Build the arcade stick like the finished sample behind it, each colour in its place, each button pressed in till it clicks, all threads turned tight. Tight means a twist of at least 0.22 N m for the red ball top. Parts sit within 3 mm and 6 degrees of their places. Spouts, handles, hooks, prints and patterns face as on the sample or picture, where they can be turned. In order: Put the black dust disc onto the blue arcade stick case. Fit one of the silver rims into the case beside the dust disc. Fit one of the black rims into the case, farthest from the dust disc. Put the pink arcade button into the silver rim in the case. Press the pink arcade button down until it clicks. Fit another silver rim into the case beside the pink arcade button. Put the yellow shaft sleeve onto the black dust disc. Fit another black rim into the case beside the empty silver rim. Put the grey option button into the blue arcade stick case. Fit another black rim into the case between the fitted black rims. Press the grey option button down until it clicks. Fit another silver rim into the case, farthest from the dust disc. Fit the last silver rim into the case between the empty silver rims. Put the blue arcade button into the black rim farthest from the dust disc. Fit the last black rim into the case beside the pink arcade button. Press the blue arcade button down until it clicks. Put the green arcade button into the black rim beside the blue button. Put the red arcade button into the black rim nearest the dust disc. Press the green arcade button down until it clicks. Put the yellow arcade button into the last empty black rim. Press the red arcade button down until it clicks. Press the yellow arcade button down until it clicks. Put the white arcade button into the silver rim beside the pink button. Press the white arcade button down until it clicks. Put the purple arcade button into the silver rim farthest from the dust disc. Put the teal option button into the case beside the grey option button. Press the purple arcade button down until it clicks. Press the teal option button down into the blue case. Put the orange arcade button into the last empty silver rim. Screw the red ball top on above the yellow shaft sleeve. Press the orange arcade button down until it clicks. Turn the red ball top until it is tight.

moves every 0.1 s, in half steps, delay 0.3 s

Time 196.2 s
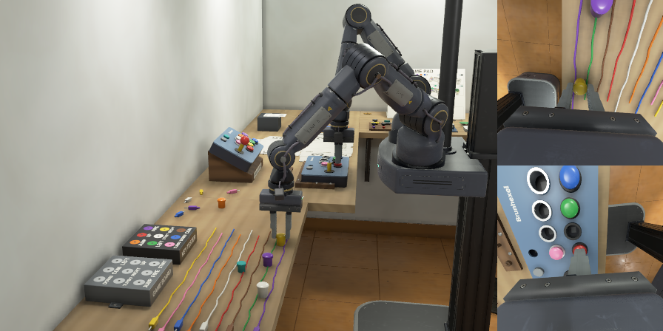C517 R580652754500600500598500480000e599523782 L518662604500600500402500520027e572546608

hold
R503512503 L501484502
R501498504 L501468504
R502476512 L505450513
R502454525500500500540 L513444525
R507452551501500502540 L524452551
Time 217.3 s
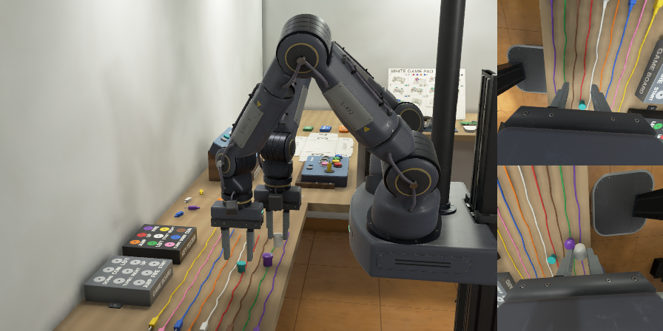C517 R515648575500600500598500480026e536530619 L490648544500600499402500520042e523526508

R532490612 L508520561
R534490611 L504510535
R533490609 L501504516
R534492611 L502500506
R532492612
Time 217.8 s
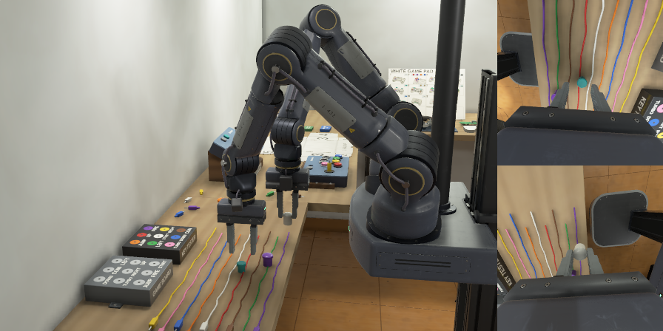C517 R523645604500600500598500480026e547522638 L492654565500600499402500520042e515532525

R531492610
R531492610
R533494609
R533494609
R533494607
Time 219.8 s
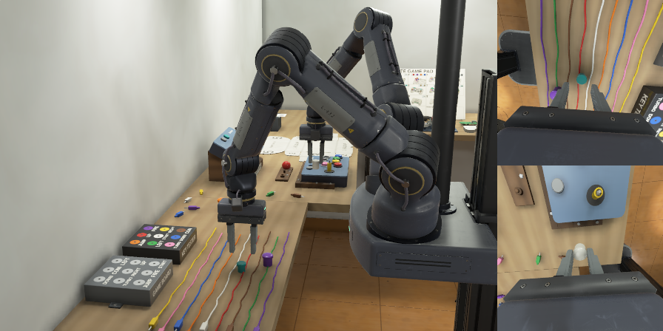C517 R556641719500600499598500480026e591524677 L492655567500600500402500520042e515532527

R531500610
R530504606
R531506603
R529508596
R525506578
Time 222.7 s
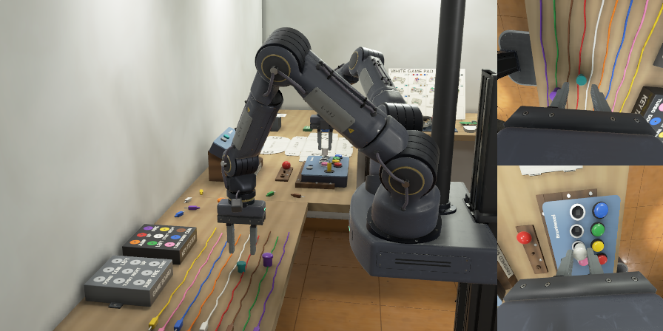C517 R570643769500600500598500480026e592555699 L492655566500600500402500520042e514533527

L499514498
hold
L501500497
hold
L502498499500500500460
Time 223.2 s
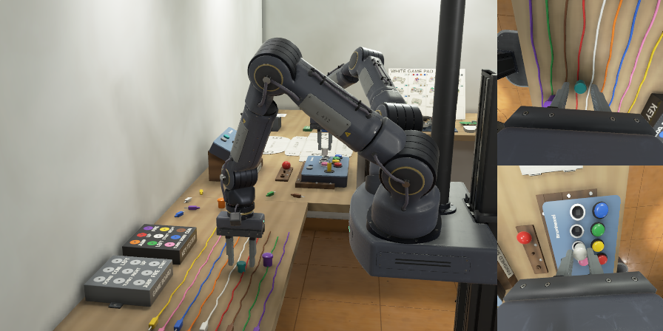C517 R570643769500600500598500480026e592555699 L491663565500600500402500520042e511538529

L501498497500500500460
L501498497500500500460
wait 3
L502500499501500502460
hold
hold
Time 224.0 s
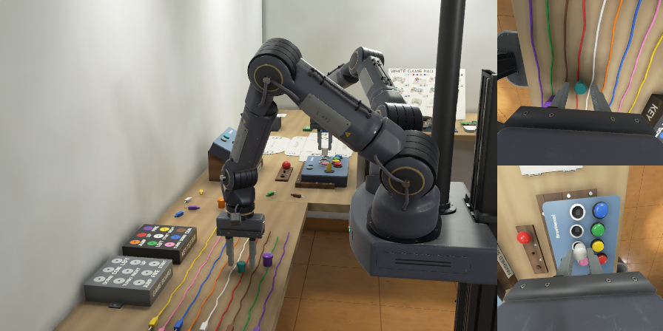C517 R570643769500600500598500480026e592555699 L491663565500600500402500520040e511538529

hold
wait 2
R500486494
R495476487
R486470467501500502500
R475474447
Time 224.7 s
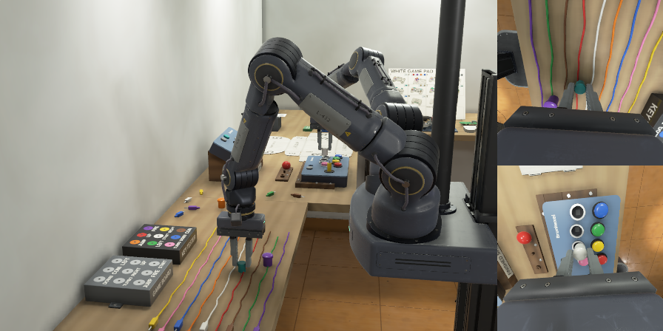C517 R570643769500600500598500480026e592555699 L491663565499600500402499520023e511537530

R464482426
R458494415e500448468
R457502411
R463506418
R468506433
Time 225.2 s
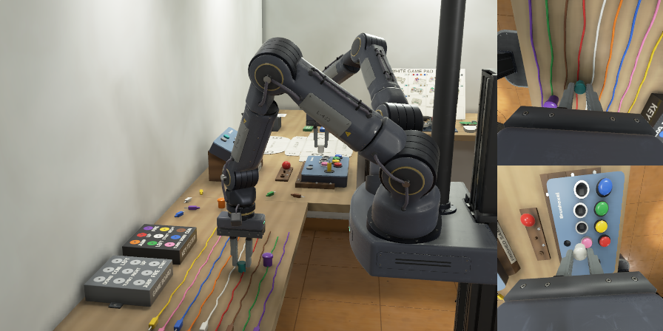C517 R563638756500600501598500480026e592544694 L491663565499600500402499520023e511537530

R477506453
R488508470
R495512485
R500516494
R501518497
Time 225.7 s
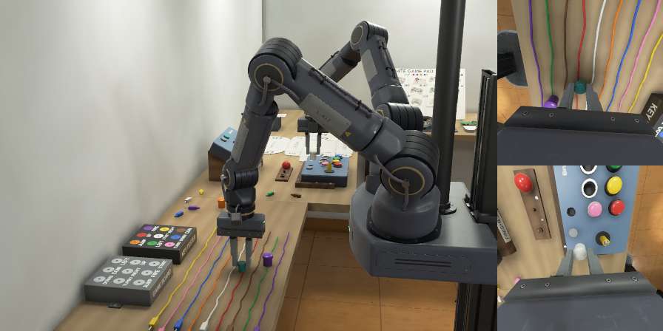C517 R555640740500600500598500480026e591535687 L491663565500600500402500520023e511537530

R501518497
R501516497
R501510497
R502504499
hold
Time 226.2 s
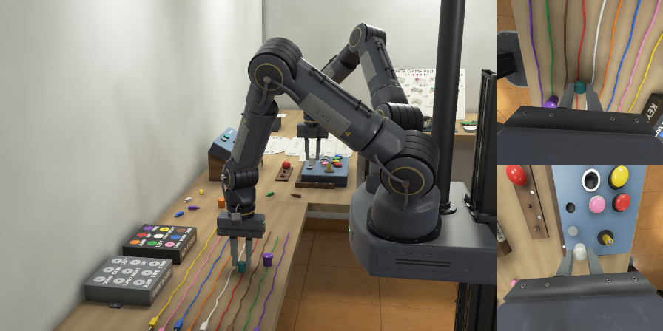C517 R554645739500600500598500480026e590536688 L491663565499600500402499520023e511537530

hold
R501498497
hold
R501498497500500500520
hold
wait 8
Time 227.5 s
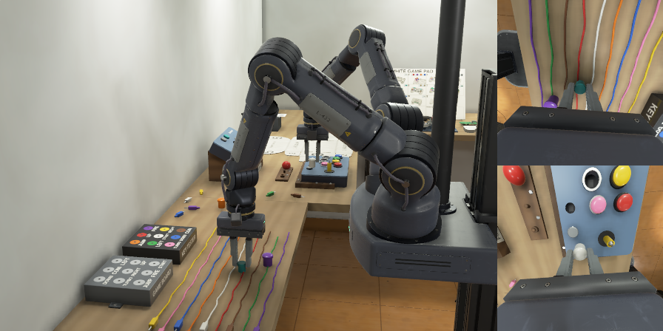C517 R554646739500600500598500480026e590537689 L491663565499600500402499520023e511537530

R501496497 L501498497
R501490497 L501488497
R501484497 L501474497
R501484497 L504454494
R502488499 L509440490
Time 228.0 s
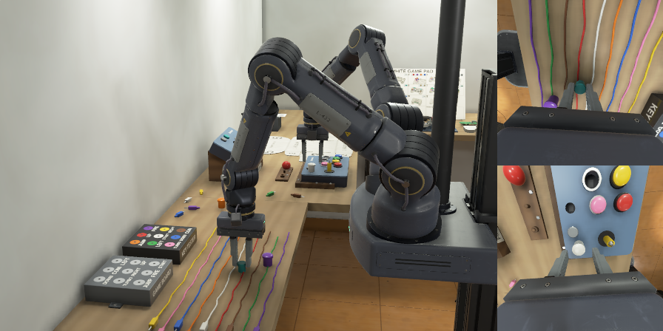C517 R554646739500600500598500480046e590537689 L491663565500600500402500520023e511537530

R502492499 L524428479
L537428466
L543434460
L541444460501498497500
L535458467
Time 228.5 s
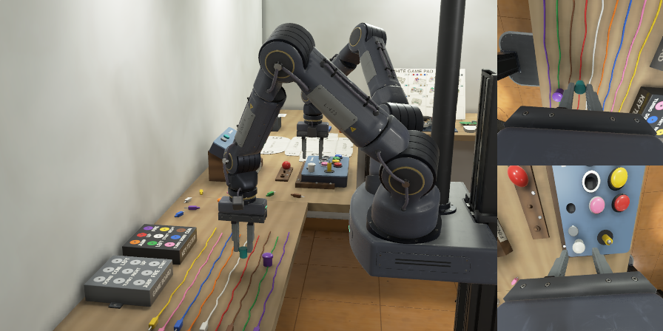C517 R554643739500600500598500480046e590536688 L493651563499600500402499520023e518529523

L525472474
L516484484
L507492491
hold
hold
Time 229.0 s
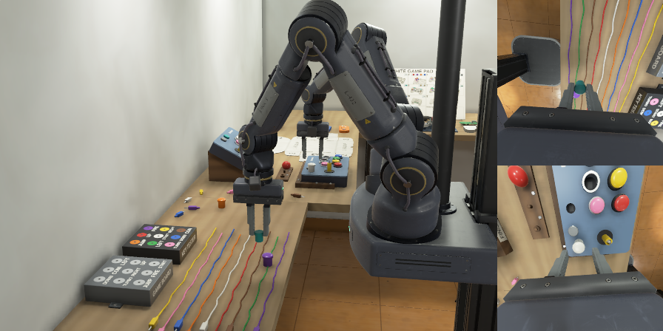C517 R554643739500600500598500480046e590536688 L502638555500600501402500520023e530519513

hold
R499508498
R497518499
R498528501
R498532501
R501526497
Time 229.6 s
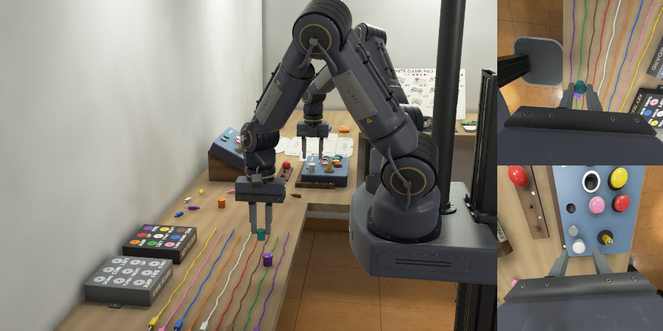C517 R554644739500600500598500480046e590536688 L503637554500600501402500520023e531518512

R501512497500500500500
hold
hold
R501498497500500500460
R501498497500500500460
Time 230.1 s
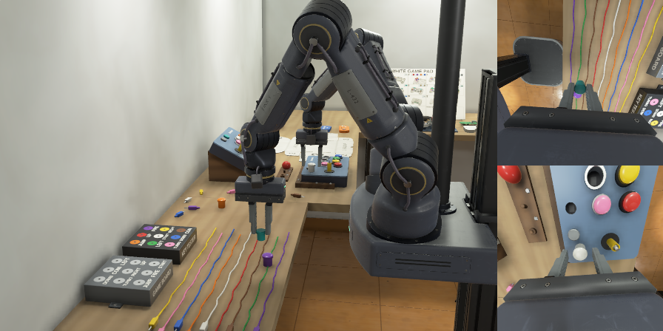C517 R554650739500600500598500480046e588540691 L503637554500600500402500520023e531518512

R501498497500500500460
hold
hold
R502498499500500500468
hold
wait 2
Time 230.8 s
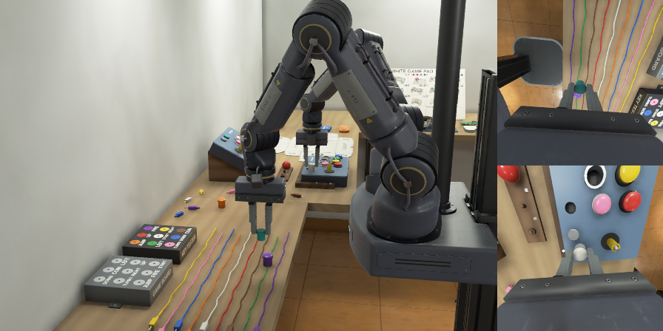C517 R554651739500600500598500480026e588540691 L503637554500600500402500520023e531518512

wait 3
R502484499
R503472503
R513462519
R524464538
R537470565
R547482581
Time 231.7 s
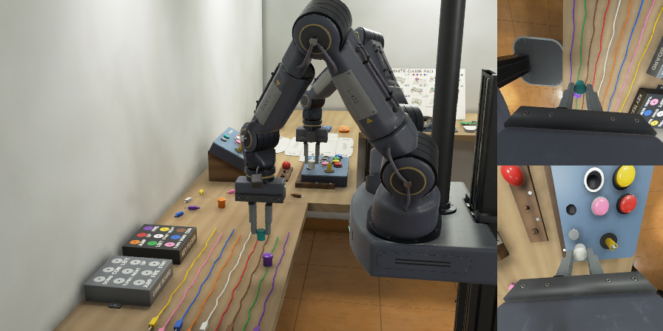C517 R554647740500600499598500480026e589539690 L503637554500600500402500520023e531518512

R551494588
R547498581
R540500567
R530502551
R516502528
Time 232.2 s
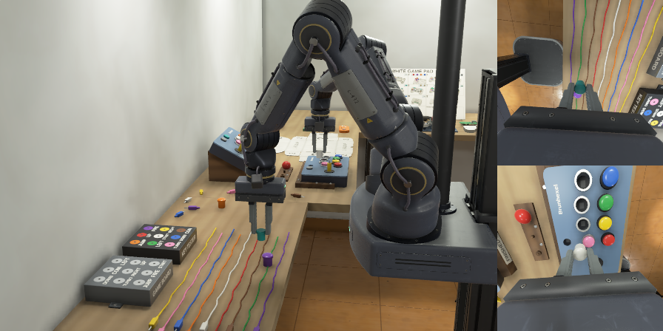C517 R564642759500600499598500480026e592545695 L503637554500600501402500520023e531518512

R509500514
hold
hold
hold
hold
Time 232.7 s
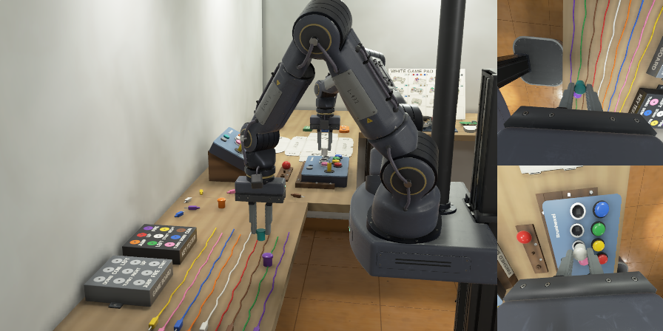C517 R570643769500600499598500480026e593555700 L503637554500600501402500520023e531518512

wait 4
R496492489
R492486475503500501500
R480482454
R472486436
R461492418
R459498411
R459502411
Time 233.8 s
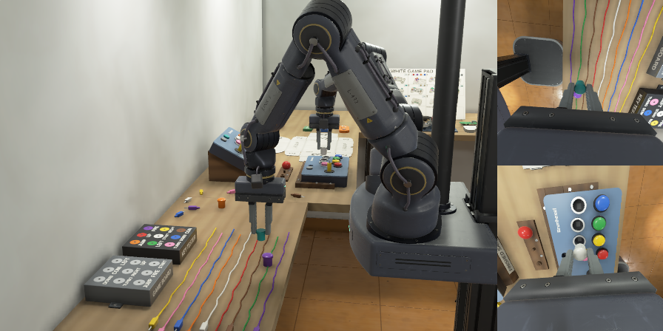C517 R568641764500600501598501479026e593549697 L503637554500600500402500520023e531518512

R464504419
R472506438
R480506454
R489508474
R495512485
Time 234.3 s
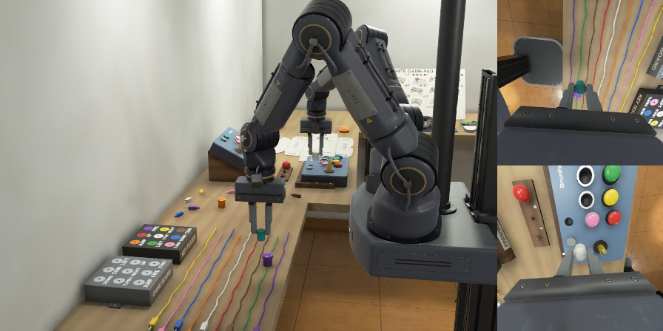C517 R557641743500600501598501480026e591537689 L503637554500600500402500520023e531518512

R500516494
R501518496
R501518497
R502516499500500500500
R502510499
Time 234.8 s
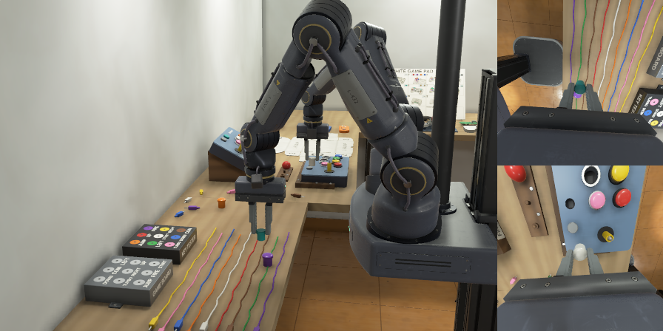C517 R554645737500600500598500480026e590535688 L503637554500600500402500520023e531518512

R502504499
R501500497
hold
hold
R501498497500500500520
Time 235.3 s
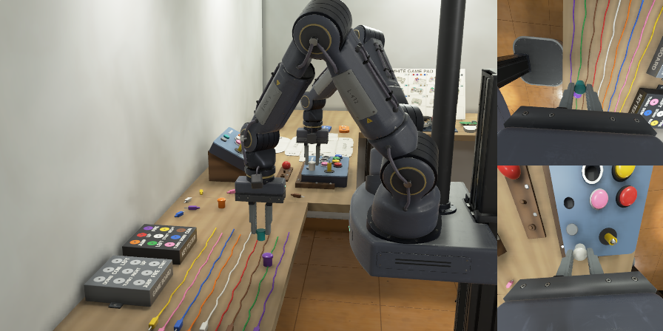C517 R554649737500600500598500480026e589538689 L503637554500600500402500520023e531518512

hold
hold
hold
hold
hold
R502492499
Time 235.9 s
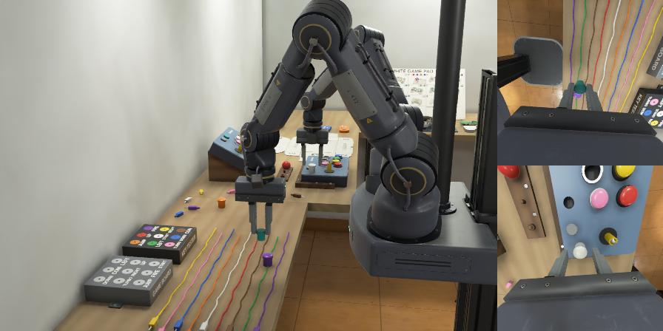C517 R554649737500600500598500480046e589538689 L503637554500600500402500520023e531518512

R502484499
R503476503
R503472508
R503476509
R502484506
hold
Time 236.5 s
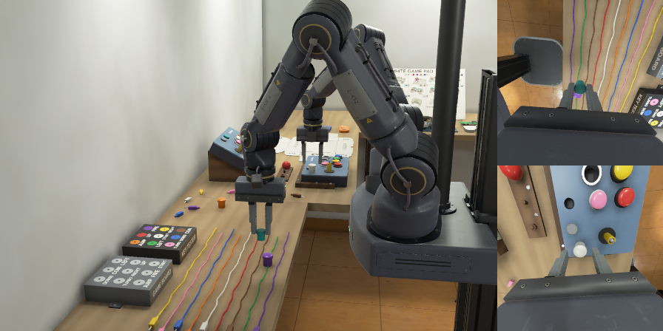C517 R554646737500600500598500480046e589537689 L503637554500600500402500520023e531518512

hold
hold
R501506491
R499516485
R500528487
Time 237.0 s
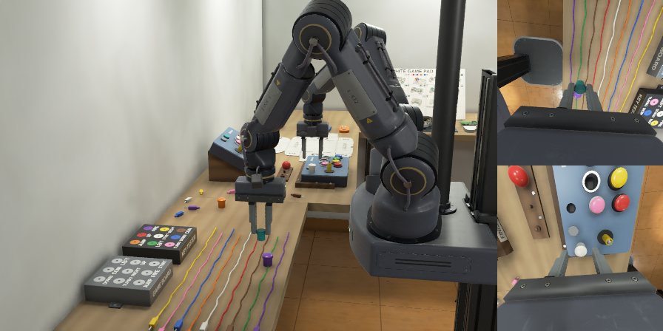C517 R554643739500600500598500480046e590536688 L503637554500600500402500520023e531518512

R499534492
R501526496
R501514497
hold
hold
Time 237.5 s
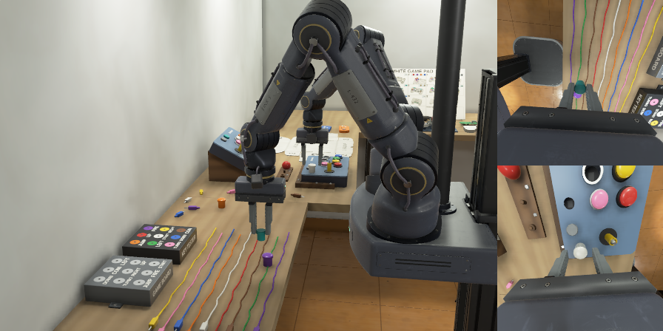C517 R554649737500600500598500480046e589538689 L503637554500600501402500520023e531518512

R501498497500500500460
R501498497500500500460
R501498497500500500460
R501496497500500500461
hold
hold
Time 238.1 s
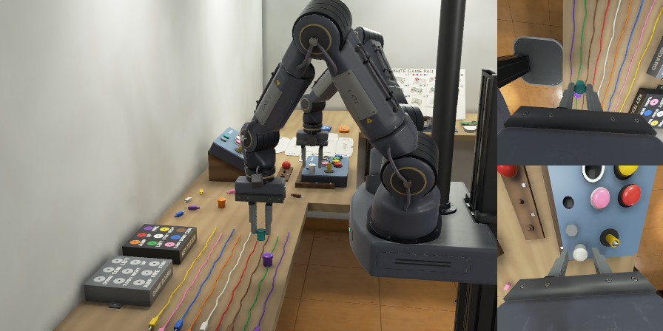C517 R554651737500600500598500480039e588539690 L503637554500600500402500520023e531518512

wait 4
R502486499
R504472505
R515462525
R526462546
R537470572
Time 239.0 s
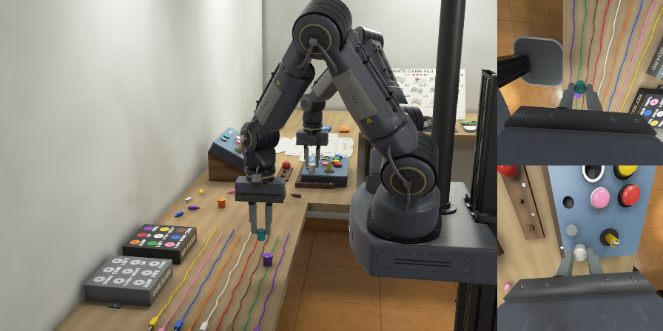C517 R554650737500600500598500480026e588538690 L503637554500600500402500520023e531518512

R545482586
R549492593
R548498589
R540502573
R530502555
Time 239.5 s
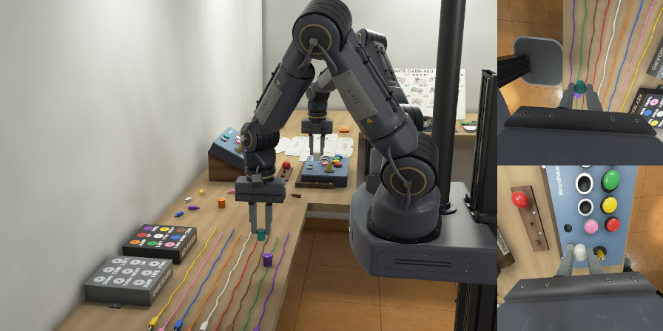C517 R561642751500600499598500480026e592542692 L503637554500600501402500520023e531518512

R517500530
R509500514
hold
R502498499
hold
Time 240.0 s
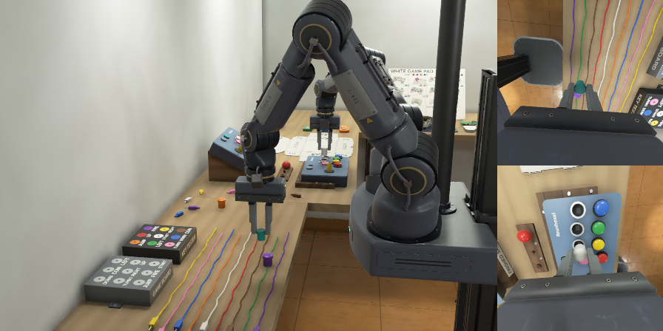C517 R569643768500600499598500480026e593555699 L503637554500600500402500520023e531518512

hold
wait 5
R498502494
R494506489
R492514490
R495518491
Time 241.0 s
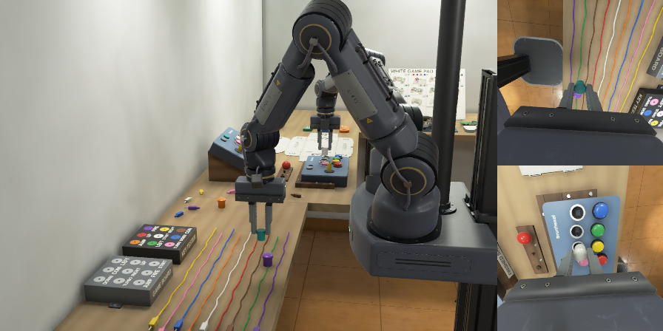C517 R570643769500600500598500480026e593555700 L503637554500600500402500520023e531518512

R498516494
R501508496
R501506497
R501510497
R502510499
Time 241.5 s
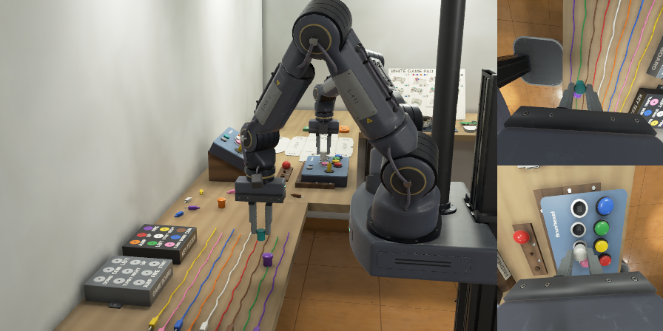C517 R568647767500600500598500480026e592556700 L503637554500600500402500520023e531518512

R501510497
R501510497
R501512497
R502516499
R502516499
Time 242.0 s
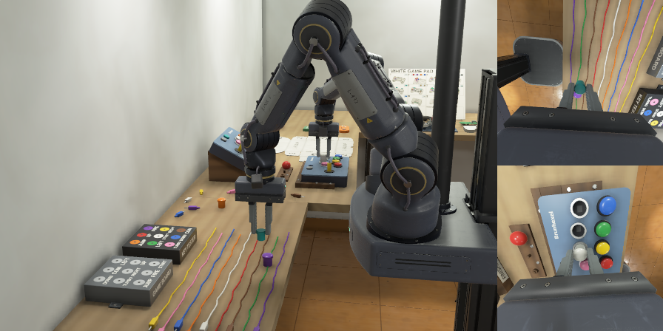C517 R568650767500600500598500480026e592557700 L503637554500600500402500520023e531518512

R502516499502500499500
R501512497
R501506497
hold
hold
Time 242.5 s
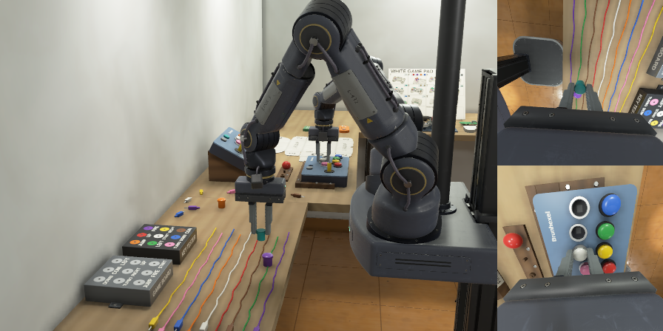C517 R568654767500600500598500480026e592560701 L503637554500600501402500520023e531518512

R501502497500500500510
R501502497500500500508
hold
hold
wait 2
R501490497
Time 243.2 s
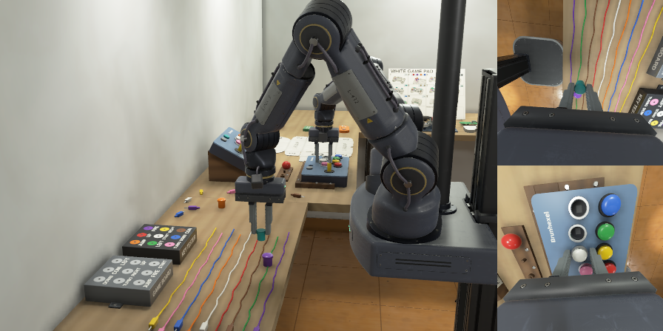C517 R568655767500600500598500480034e592560701 L503637554500600500402500520023e531518512

R502484499
R501478497
R501478496
R501484496
hold
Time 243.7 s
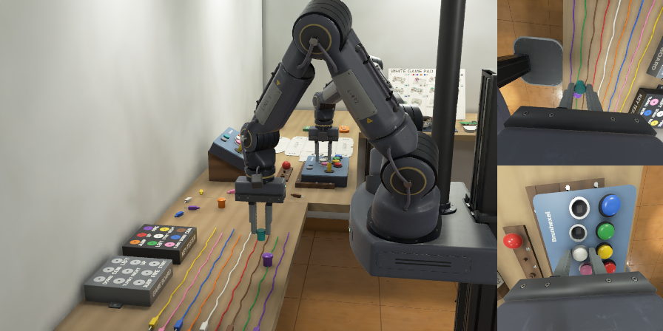C517 R568653767500600500598500480034e592559701 L503637554500600500402500520023e531518512

hold
R502496499501500502466
hold
hold
hold
R501498497
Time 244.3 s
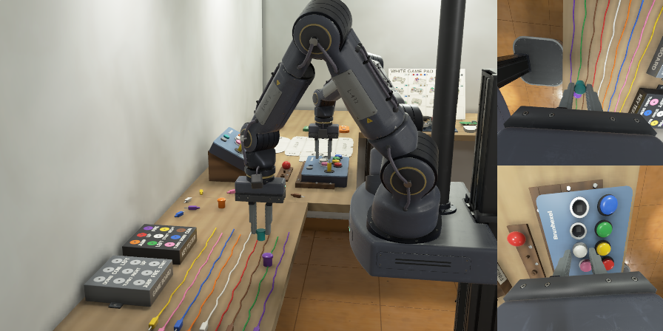C517 R568651767500600500598500480034e592558701 L503637554500600500402500520023e531518512

hold
R501500497
R501510497
R501520497
R501526497
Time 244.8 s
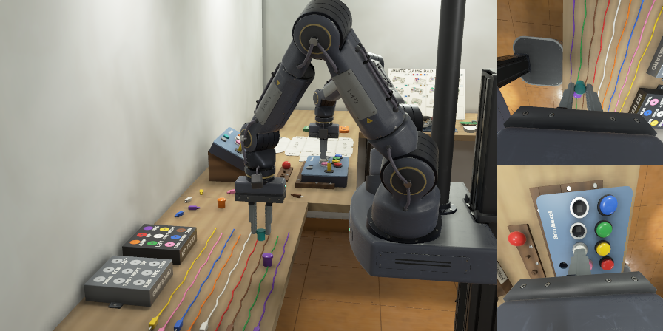C517 R568651767500600500598500480000e592557701 L503637554500600500402500520023e531518512

R503536497
R503538497
hold
hold
R501522497 L501496489498500501500
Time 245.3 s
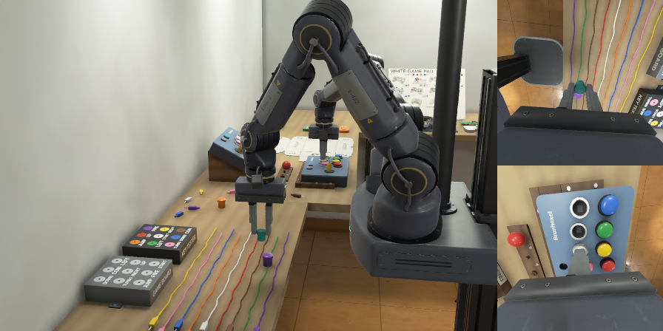C517 R568652767499600501598501479000e592559701 L503637553500600501402500520023e531518512

R501506496 L497492472
R501482489 L491490442
R497462478500500500540 L486490416
R488456453500500500540 L484496400
R479470427500500500540 L484500400
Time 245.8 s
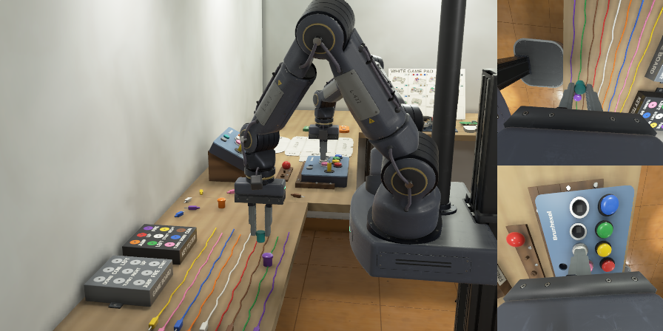C517 R568652767500600500598500480000e592559701 L502636550500600500402500520023e532518510

R472484406500500500540 L486504416
R471492398500500500539 L490506440
R469494390 L495506461
R469494390 L497502480
R466496389 L499500492
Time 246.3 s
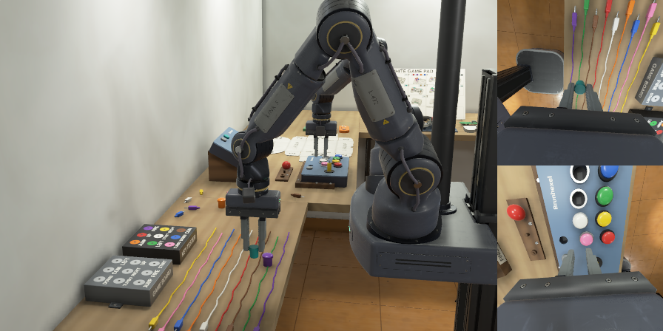C517 R563645751500600500598500479029e592544694 L498636527500600500402500520023e539517499

R466498389
R469496390
R470496388
R468498388
R467500391
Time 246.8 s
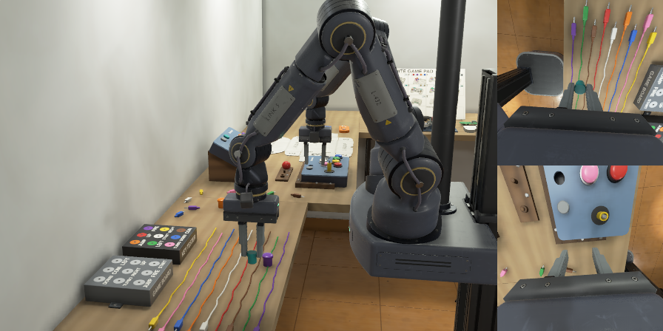C517 R554645723500600501598500480046e590530683 L497637523500600500402500520023e539517497

R467500391
R469500390
R469500390
R469502392
R469502392
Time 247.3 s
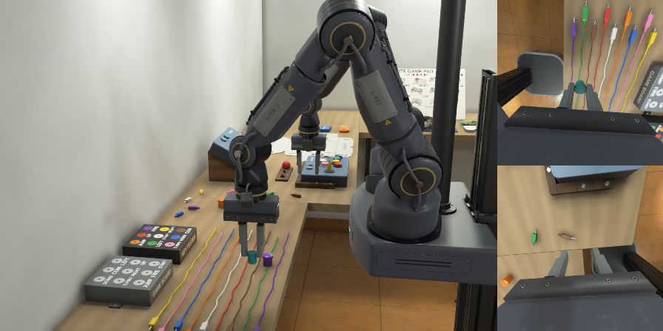C517 R545645694500600500598500480046e586522674 L497637523500600500402500520023e539517497

R469504390
R467504391
R467504393
R469504392
R469506390
